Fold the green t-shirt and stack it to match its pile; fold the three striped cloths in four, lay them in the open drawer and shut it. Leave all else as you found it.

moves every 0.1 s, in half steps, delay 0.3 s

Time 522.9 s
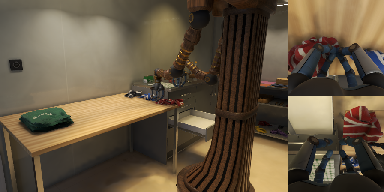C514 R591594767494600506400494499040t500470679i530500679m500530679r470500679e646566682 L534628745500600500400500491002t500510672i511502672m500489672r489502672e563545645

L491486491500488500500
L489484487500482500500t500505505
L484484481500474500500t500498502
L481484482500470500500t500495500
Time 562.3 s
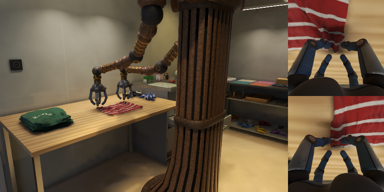C514 R452620738500600500400500499052t500464679i536500679m500536679r464500679e538539678 L400619684500600500501500400051t500536679i536500679m500465679r464500679e486515634

Re505482528
Re505482528
Re504480530
Re504480530
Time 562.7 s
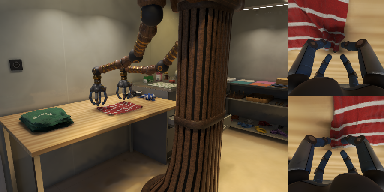C514 R452620738500600500400500499052t500464679i536500679m500536679r464500679e541538683 L400619684500600500501500400051t500536679i536500679m500465679r464500679e486515634

Re502478528
Re500478527
Re500476527
Re499474529
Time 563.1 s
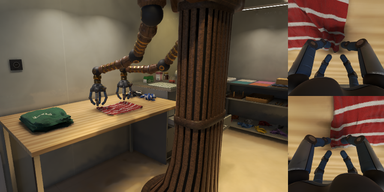C514 R452620738500600500400500499052t500464679i536500679m500536679r464500679e544536689 L400620684500600500501500400051t500536679i536500679m500465679r464500679e486515634

Re498474528
Re497474525
Re495472524
R501496496e494470525
